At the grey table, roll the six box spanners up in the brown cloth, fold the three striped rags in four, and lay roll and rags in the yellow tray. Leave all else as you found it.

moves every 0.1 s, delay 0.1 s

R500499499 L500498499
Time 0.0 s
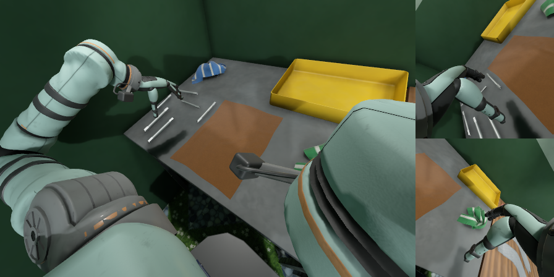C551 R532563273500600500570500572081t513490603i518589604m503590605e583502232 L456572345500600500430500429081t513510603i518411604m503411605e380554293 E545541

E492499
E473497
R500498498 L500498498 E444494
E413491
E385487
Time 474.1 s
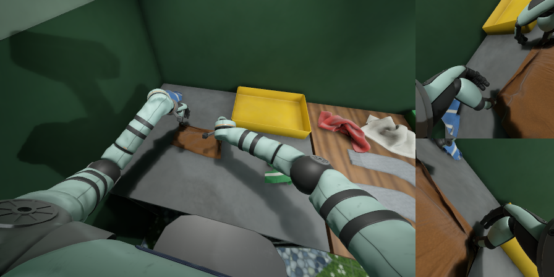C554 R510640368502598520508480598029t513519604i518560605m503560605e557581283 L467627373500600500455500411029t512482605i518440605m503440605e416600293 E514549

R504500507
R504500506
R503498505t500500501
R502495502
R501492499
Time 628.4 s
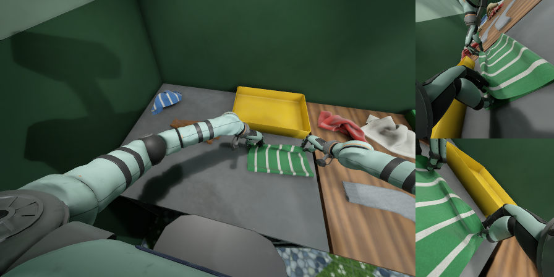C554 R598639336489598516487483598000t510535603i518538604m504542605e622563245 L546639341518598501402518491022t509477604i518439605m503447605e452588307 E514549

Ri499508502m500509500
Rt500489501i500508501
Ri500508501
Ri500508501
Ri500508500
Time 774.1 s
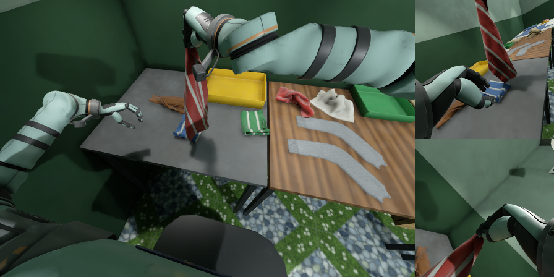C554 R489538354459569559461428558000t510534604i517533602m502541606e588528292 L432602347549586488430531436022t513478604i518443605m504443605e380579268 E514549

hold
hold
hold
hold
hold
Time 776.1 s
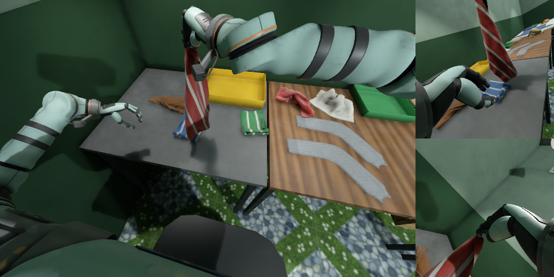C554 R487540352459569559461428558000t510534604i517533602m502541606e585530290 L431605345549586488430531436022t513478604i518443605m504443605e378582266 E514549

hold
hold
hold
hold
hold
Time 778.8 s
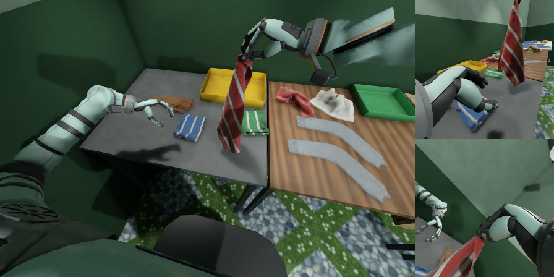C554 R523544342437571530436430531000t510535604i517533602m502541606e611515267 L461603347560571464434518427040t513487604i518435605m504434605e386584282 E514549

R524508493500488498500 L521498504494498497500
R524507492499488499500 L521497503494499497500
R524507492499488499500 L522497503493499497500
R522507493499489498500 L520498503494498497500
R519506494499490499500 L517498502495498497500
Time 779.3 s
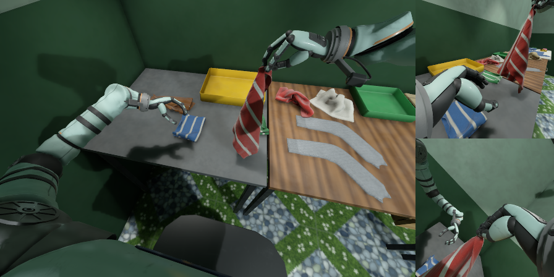C554 R536549338433573515429432515000t510535604i517533602m502541606e612517266 L473602350565562456437512423040t513487604i518435605m504434605e392586289 E514549

R514503495500493499500 L513498501496499498500
R509502496500495499500 L508498500
L504498499
L501498499500500500500
hold
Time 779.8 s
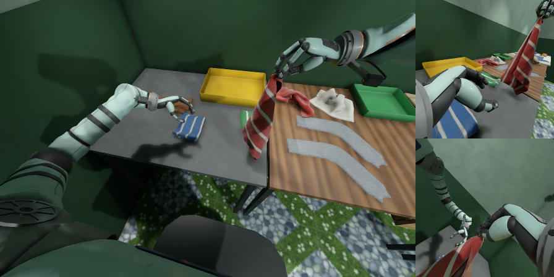C554 R543552336433574506426433507000t510535604i517533602m502541607e612519267 L479602351567558453438509422040t513487604i518435605m504434605e396587292 E514549

hold
hold
hold
L500499499
hold
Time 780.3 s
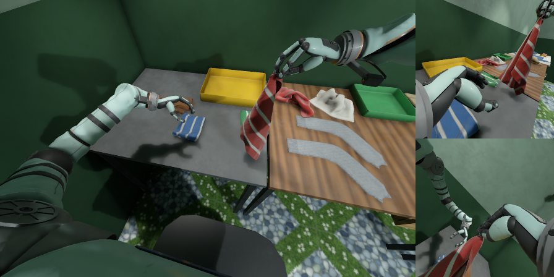C554 R543552336433574506426433507000t510535604i517533602m502541607e612519267 L479602351567558453438509422040t513487604i518435605m504434605e396587292 E514549

hold
hold
hold
hold
hold
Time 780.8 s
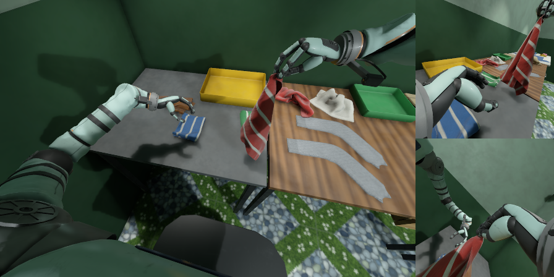C554 R543552336433574506426433507000t510535604i517533602m502541607e612519267 L479602351567558453438509422040t513487604i518435605m504434605e396587292 E514549

hold
hold
hold
hold
hold
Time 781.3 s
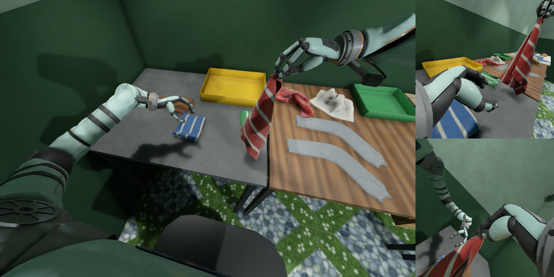C554 R543552336433574506426433507000t510535604i517533602m502541607e612519267 L479602351567558453438509422040t513487604i518435605m504434605e396587292 E514549

hold
hold
hold
hold
hold
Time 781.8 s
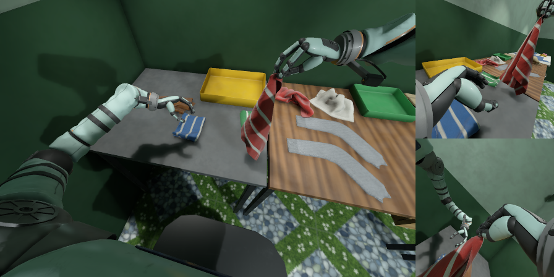C554 R543552336433574506426433507000t510535604i517533602m502541607e612519267 L479602351567558453438509422040t513487604i518435605m504434605e396587292 E514549

hold
hold
R500498498500498500500
R500498497500496500500
R499498496500494500500
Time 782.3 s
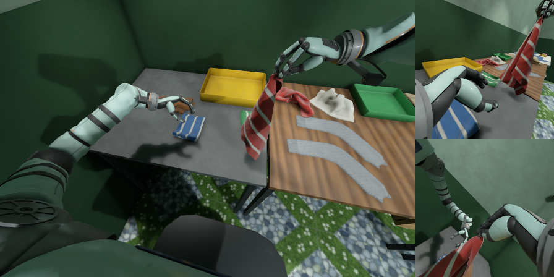C554 R543552335433574504426433505000t510535604i517533602m502541607e612519268 L479602351567558453438509422040t513487604i518435605m504434605e396587292 E514549

R498498494500491500500
R497498493500489500500
R497498493500488500500
R497498493500487500500
R496498493500487500500
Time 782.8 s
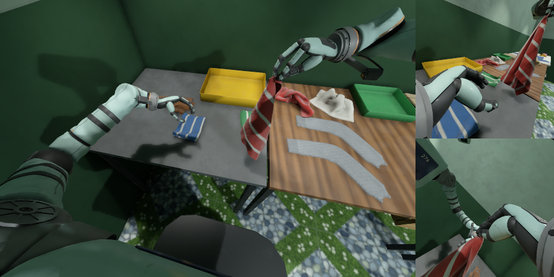C554 R542552332434574491426433491000t510535604i517533602m502541606e609520272 L479602351567558453438509422040t513487604i518435605m504434605e396587292 E514549

R496498493500488500500
R497498492500488500500
R497498492500487500500 L500498499
R497498493500487501500
R496498493500487500500
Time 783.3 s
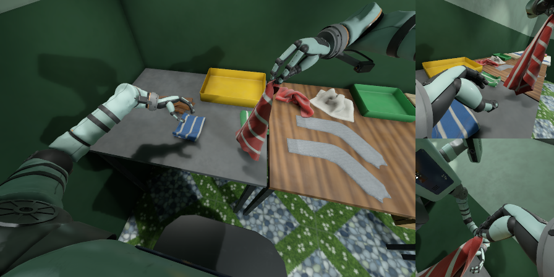C554 R540551329438574475431433473000t510535604i517533602m502541607e602523279 L479602351567558453438509422040t513487604i518435605m504434605e396587292 E514549

R496498492500487500500
R497498492500488500500
R497498492500488500500
R497498493500488500500
R497498493500490500500
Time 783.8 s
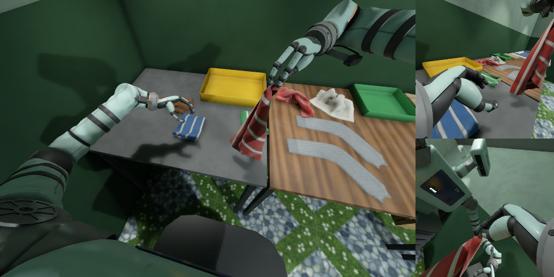C554 R538551325445574461439433458000t510535604i517533602m502541607e595526284 L479602351567558453438509422040t513487604i518435605m504434605e396587292 E514549

R498498494500493500500
R499499495500495500500
hold
hold
hold
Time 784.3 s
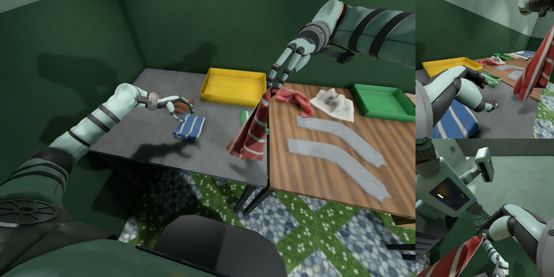C554 R537551323449574456444433452000t510535604i517533602m502541607e591527287 L479602351567558453438509422040t513487604i518435605m504434605e396587292 E514549

hold
hold
hold
R500499497
hold
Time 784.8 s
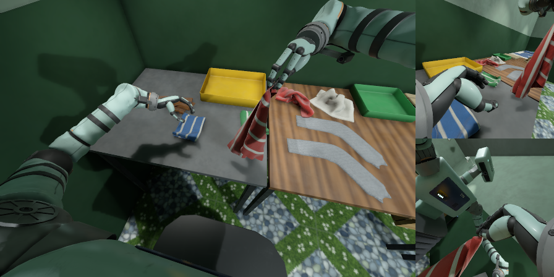C554 R537551323449574456444433452000t510535604i517533602m502541607e591527287 L479602351567558453438509422040t513487604i518435605m504434605e396587292 E514549

hold
hold
hold
hold
hold
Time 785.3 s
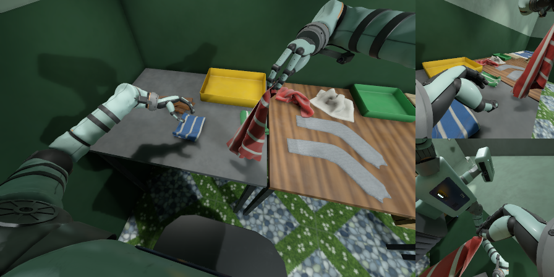C554 R537551323449574456444433452000t510535604i517533602m502541607e591527287 L479602351567558453438509422040t513487604i518435605m504434605e396587292 E514549

hold
hold
hold
hold
hold
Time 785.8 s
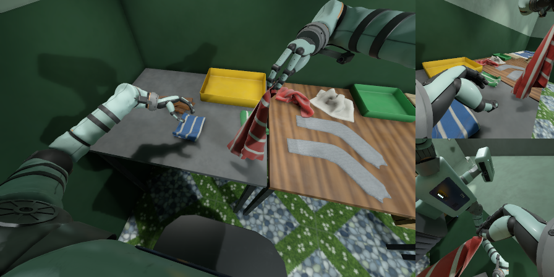C554 R537551323449574456444433452000t510535604i517533602m502541607e591527287 L479602351567558453438509422040t513487604i518435605m504434605e396587292 E514549

hold
hold
hold
hold
hold
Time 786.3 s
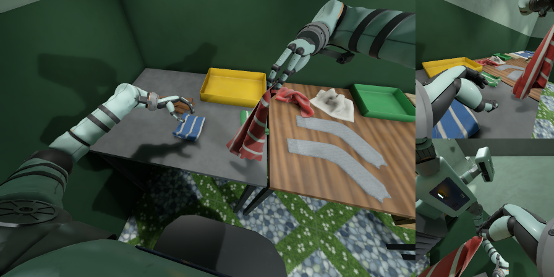C554 R537551323449574456444433452000t510535604i517533602m502541607e591527287 L479602351567558453438509422040t513487604i518435605m504434605e396587292 E514549

hold
hold
hold
hold
hold
hold
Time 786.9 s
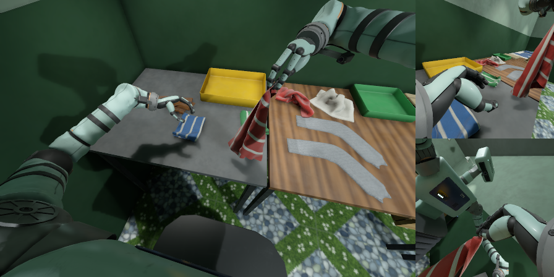C554 R537551323449574456444433452000t510535604i517533602m502541607e591527287 L479602351567558453438509422040t513487604i518435605m504434605e396587292 E514549

hold
hold
hold
hold
hold
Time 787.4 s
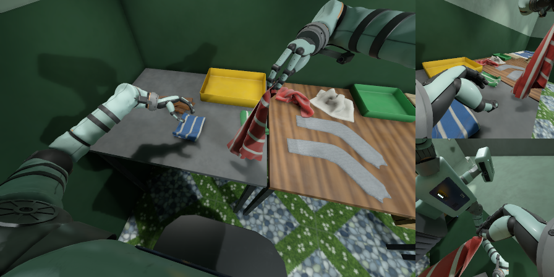C554 R537551323449574456444433452000t510535604i517533602m502541607e591527287 L479602351567558453438509422040t513487604i518435605m504434605e396587292 E514549

hold
hold
hold
hold
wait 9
L505501499499502500500
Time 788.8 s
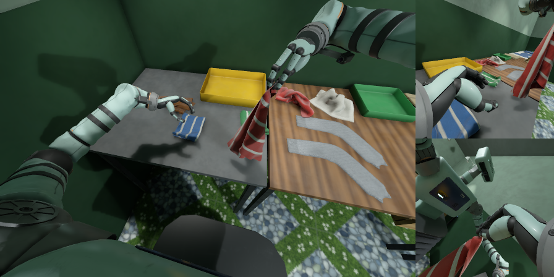C554 R537551323449574456444433452000t510535604i517533602m502541607e591527287 L479602351567558453438509422040t513487604i518435605m504434605e396587292 E514549

L511504500497504500500
L519507502495507500500
L527511504494510501500
L533513505493512501500
L535514504492513501500
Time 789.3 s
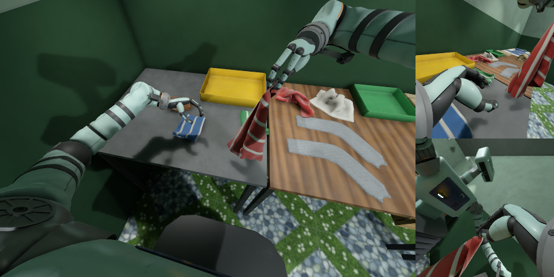C554 R537551323449574456444433452000t510535604i517533602m502541607e591527287 L488607352560553440428502430040t513487604i518435605m504434605e405588299 E514549

L534513500492512502500
L533513496493511502500
L530512491493510502500
R500498497 L528511488493509503500
L526511486494507503500
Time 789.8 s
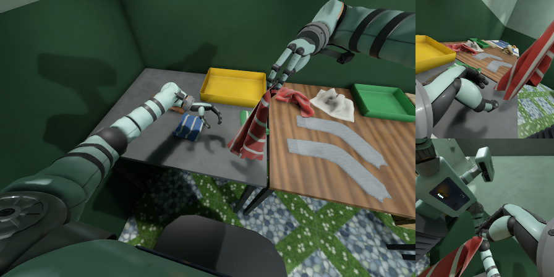C554 R537551323449574456444433452000t510535604i517533602m502541607e591527286 L506615350543543420415490449040t513487604i518435605m504434605e428588310 E514549

L523510485495506503500
L519508485496505502500
L514507485497503501500
L509506485
L506505485500501500500
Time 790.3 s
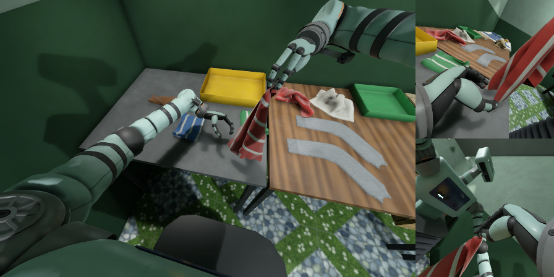C554 R537551323449574456444433452000t510535604i517533602m502541607e591527286 L516621343533537413411483458040t513487604i518435605m504434605e440589312 E514549

L505504485
L505504485500500500500
L505504486
L504502488
L503502491
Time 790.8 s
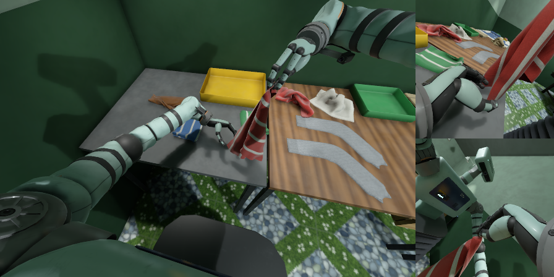C554 R537551323449574456444433452000t510535604i517533602m502541607e591527287 L519624335533537413410483459040t513487604i518435605m504434605e437594308 E514549

L501501494
L500499496
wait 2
L500499499
hold
Lt500497500i500503500m500502500
Lt500495500i500505500m500504500
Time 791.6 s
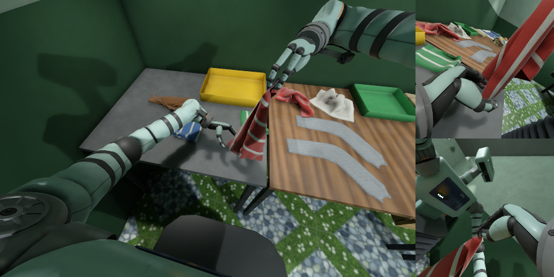C554 R537551323449574456444433452000t510535604i517533602m502541607e591527287 L520625333533537413410483459040t513487604i518435605m504434605e437595307 E514549

Lt500495500m500504500
Lt500495500i500505500m500504500
Lt500496500i500505500m500504500
Lt500496500m500504500
Lt500496500i500505500m500504500
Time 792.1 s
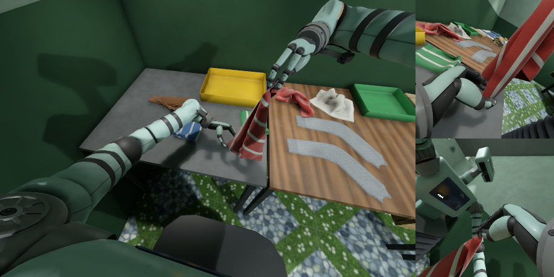C554 R537551323449574456444433452000t510535604i517533602m502541607e591527287 L520625333533537413410483459026t513480604i518442605m504440605e437595307 E514549

Lt500496500i500505500m500504500
Lt500496500i500505500m500504500
Lt500496500i500505500m500504500
Lt500496500i500505500m500504500
Lt500496500i500505500m500504500
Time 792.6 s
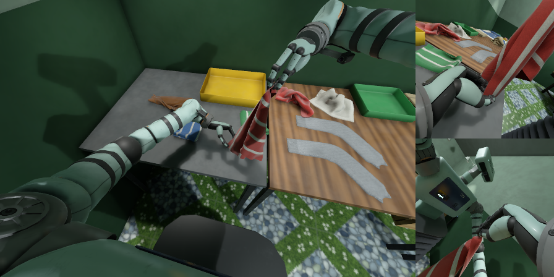C554 R537551323449574456444433452000t510535604i517533602m502541607e591527287 L520625333533537413410483459014t513475605i518449605m504446605e437595307 E514549

Lt500496500i500505500m500504500
Lt500495500i500505500m500504500
Lt500495500i500506500m500504500
Lt500495500i500506499m500504500
Lt499495500i500506498m500504500
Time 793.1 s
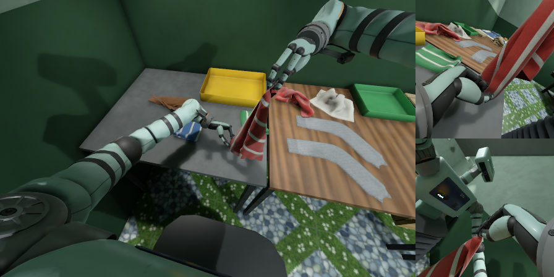C554 R537551323449574456444433452000t510535604i517533602m502541607e591527287 L520625333533537413410483459002t513469605i518456606m504452605e437595307 E514549

Lt500494499m500504500
Lt500493499m500504500
Lt500497499i499501500m500505500
Lm500505500
Lm500505500
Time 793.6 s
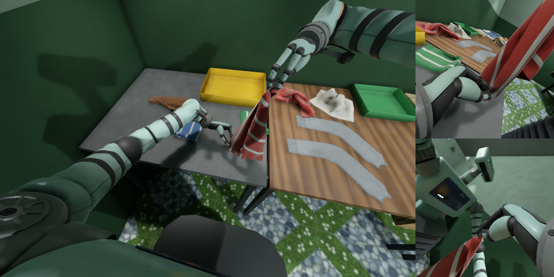C554 R537551323449574456444433452000t510535604i517533602m502541607e591527287 L520625333533537413410483459000t512468605i518456606m504459606e437595307 E514549

Lt502483494i499510496m500503497
Lt504470487i498518492m500507495
Lt505462479i498524487m501510493
hold
Lt505463479i497525486
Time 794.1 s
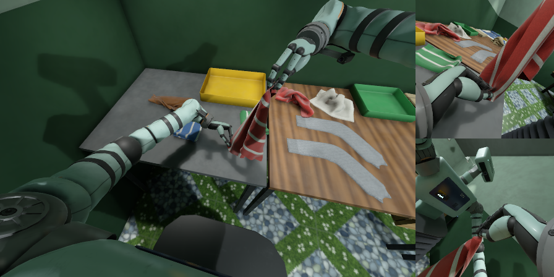C554 R537551323449574456444433452000t510535604i517533602m502541607e591527287 L520625333533537413410483459000t513465605i518456606m503462604e437595307 E514549

hold
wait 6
R501499498501501500500e498498501 L498496499502499500500
R503499498501503500500 L495493501505498500500
R506499498500505500500 L490489502508497500500
R508500499500508500500 L487485504511496499500
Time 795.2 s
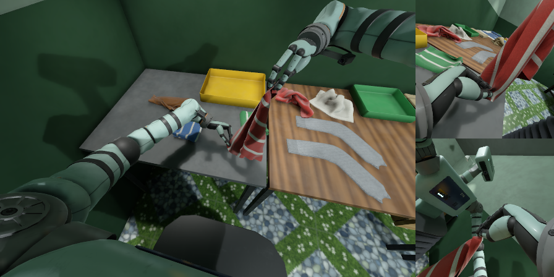C554 R538552323448574457443433453000t510535604i517533602m502541607e592526286 L519624334534540415411484457000t513464605i518455606m503462604e435595307 E514549

R510500500500510500500 L485482505514496499500
R511500500500510500500 L483481505515496499500
R511501500500510500500 L482481505515495499500
R511502500500511500500 L483480506516495499500
R512503501501511499500 L484479506516494500500
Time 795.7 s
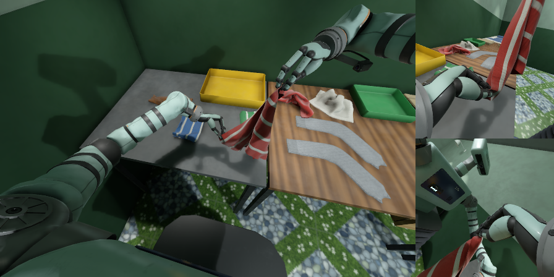C554 R543553325442574467435433464000t510535604i517533602m502541607e600525281 L510616338541560431415498447000t513464605i518455606m503462603e420593305 E514549

R513505502501510499500 L485478506515493500500
R513507503500510499500 L485476505514493501500
R513509503500510499500 L485475506514493501500
R513510503501510499500 L486476506514493501500i497527485
R513510503501510499500 L486476506514493502500
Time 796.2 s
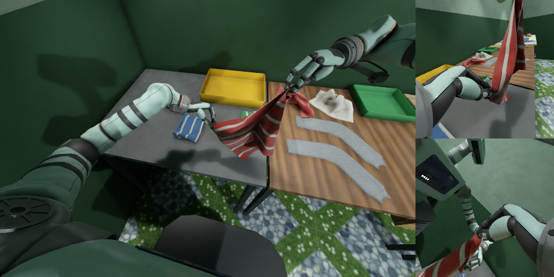C554 R550557327437575479428434478000t510535604i517533602m502541607e608525275 L502605343548577458423514438000t513464605i518455606m503463603e407588301 E514549

R513510503501510499500 L487476505514492502500
R512511503500510499500e507501493 L488477505514492502500e493496498
R511513504500510498500 L491478505514492502500e489491498
R510514505501510498500 L494479504514491502500
R509515505501509498500 L496480503514491503500
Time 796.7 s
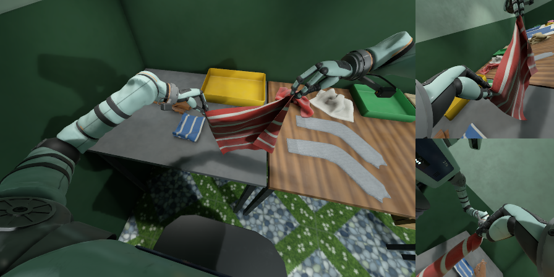C554 R557564330436577492424436492000t510535604i517533602m502542607e613525270 L495592347548587488432529433000t513463605i518454607m503464603e399582299 E514549

R509518504500508497500 L498481503513490503500
R509519504500509497500 L499481503513490503500
R509518504500509498500 L499482503513490503500
R508516504500508498500 L499483503512491503500
R506514504500507498500 L499485502510492503500
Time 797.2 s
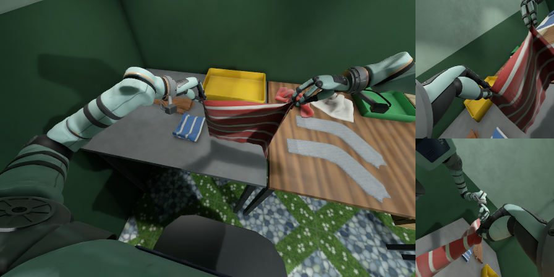C554 R562574334439579503421439505000t510536604i517533602m502542607e616529267 L494582351542588520442543430000t513463605i518454607m503464602e398580299 E514549

R504510502500505498500 L499489501508494502500
R503505501500503499500 L499492501505496501500
R501501500
R500499499 L500498499501500500500
hold
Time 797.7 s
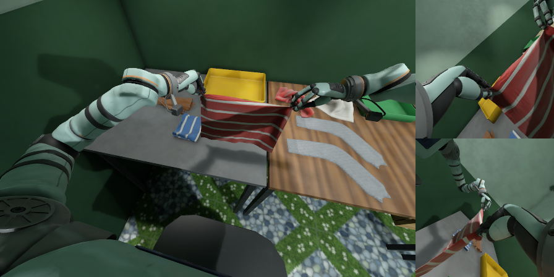C554 R565580336441581508420441511000t510536604i517533602m502542607e617531266 L493577353537586534448550431000t513463605i519454607m503464602e400581301 E514549

hold
hold
hold
hold
R499498500
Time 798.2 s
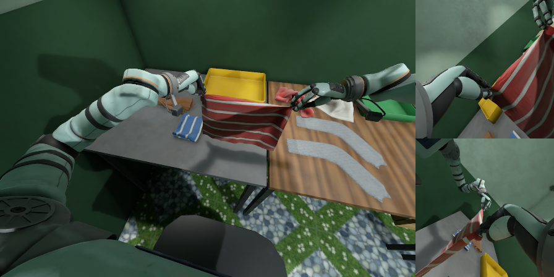C554 R565580336441581508420441511000t510536604i517533602m502542607e618531266 L493577353537586535448550431000t513463605i519454607m503464602e400581301 E514549

hold
hold
hold
hold
hold
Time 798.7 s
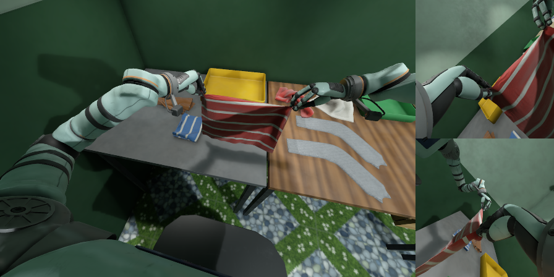C554 R565580336441581508420441511000t510536604i517533602m502542607e617531266 L493577353537586535448550431000t513463605i519454607m503464602e400581301 E514549

hold
hold
hold
hold
hold
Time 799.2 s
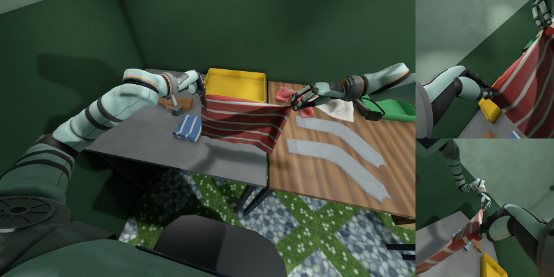C554 R565580336441581508420441511000t510536604i517533602m502542607e617531266 L493577353537586535448550431000t513463605i519454607m503464602e400581301 E514549

hold
hold
hold
hold
hold
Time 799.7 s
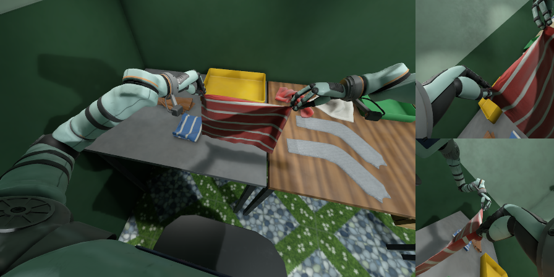C554 R565580336441581508420441511000t510536604i517533602m502542607e617531266 L493577353537586535448550431000t513463605i519454607m503464602e400581301 E514549

hold
hold
hold
hold
hold
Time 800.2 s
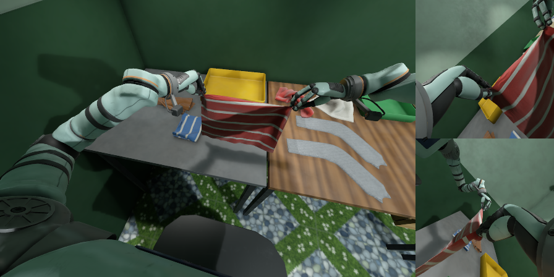C554 R565580336441581508420441511000t510536604i517533602m502542607e617531266 L493577353537586535448550431000t513463605i519454607m503464602e400581301 E514549

hold
hold
hold
hold
hold
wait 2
